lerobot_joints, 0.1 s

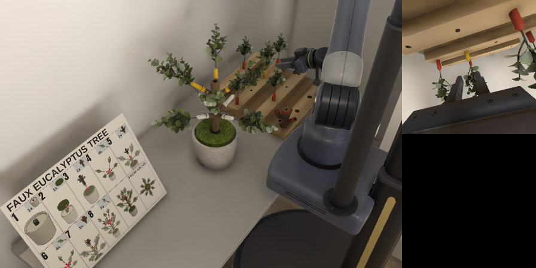R joints 68 58 101 98 56 -156, 401 -349 125, 87 3 -49, -3 100 1, 30. Torso joints 508. Base. Camera -217 965 1173, 43 -56 -71, -80 -60 -1
{"j1.pos": 67.7, "j2.pos": 58.5, "j3.pos": 100.9, "j4.pos": 97.5, "j5.pos": 55.8, "j6.pos": -155.6, "grip.pos": 27, "t1.pos": 508.4, "forward.pos": 0.0, "left.pos": 0.0, "turn_left.pos": 0.0}

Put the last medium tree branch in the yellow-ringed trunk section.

{"j1.pos": 65.2, "j2.pos": 64.1, "j3.pos": 98.0, "j4.pos": 101.9, "j5.pos": 55.0, "j6.pos": -159.3, "grip.pos": 27, "t1.pos": 508.5, "forward.pos": 0.1, "left.pos": -0.1, "turn_left.pos": 0.0}
